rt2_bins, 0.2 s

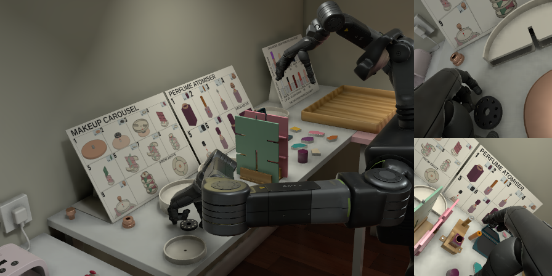R 486 -255 1104, 0 0 -100, 100 0 0, 96, tips 15 -12 123, 21 106 124, 4 106 125, -13 107 122, -28 104 102. L 596 216 790, 1 0 -100, -96 -29 -1, 43, tips 14 -7 119, 15 -87 120, 6 -43 74, -10 -40 66, -21 -39 60. Base. Camera -147 1146 1524, 54 -76 -37, -83 -56 -6

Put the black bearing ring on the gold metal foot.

0 128 128 128 128 128 128 0 128 128 128 128 128 128 128 128 128 128 128 128 128 128 128 128 128 126 128 128 128 145 128 126 125 128 130 125 128 128 128 128 128 128 128 128 128 128 128 128
